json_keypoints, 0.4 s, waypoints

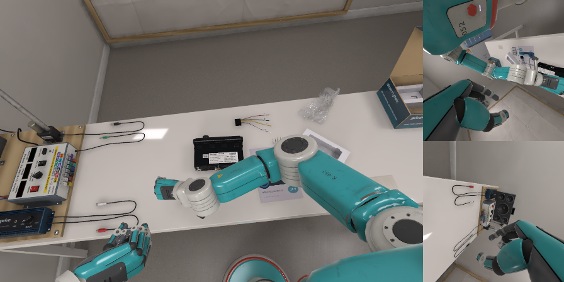R 427 -45 240, 59 -37 -72, 55 83 4, 14, tips 10 15 82, 10 47 83, 4 29 49, -7 26 44, -14 26 39. L 318 52 468, 62 -59 -53, 75 64 17, 10, tips 9 -17 82, 10 -45 83, 4 -29 49, -6 -27 44, -14 -25 40. Camera 181 4 808, 36 -33 -87, -77 -64 -7
{"right": {"points": [356.0, -0.8, 326.1, 418.0, -58.7, 239.6, 436.7, -30.6, 240.7], "thumb": [10.2, 14.6, 82.0], "index": [10.1, 47.4, 82.8], "middle": [4.0, 29.0, 49.4], "ring": [-6.6, 26.3, 43.9], "little": [-14.4, 25.7, 39.0]}, "left": {"points": [244.6, 122.5, 531.0, 329.7, 61.6, 470.3, 307.2, 42.6, 465.2], "thumb": [9.5, -17.1, 82.3], "index": [9.9, -44.8, 82.9], "middle": [4.0, -29.0, 49.3], "ring": [-6.2, -26.7, 44.1], "little": [-14.4, -25.3, 39.7]}}

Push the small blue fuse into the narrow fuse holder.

{"right": {"points": [359.0, 7.2, 323.7, 420.8, -55.1, 240.1, 439.9, -26.9, 240.2], "thumb": [10.1, 14.1, 82.2], "index": [9.9, 47.4, 82.8], "middle": [3.9, 29.1, 48.9], "ring": [-6.9, 26.4, 43.9], "little": [-14.2, 25.7, 39.3]}, "left": {"points": [234.4, 121.1, 537.4, 323.7, 68.6, 475.2, 303.3, 47.0, 471.3], "thumb": [9.5, -17.0, 82.3], "index": [9.8, -45.1, 82.9], "middle": [4.0, -28.9, 49.4], "ring": [-6.2, -26.9, 43.6]}}
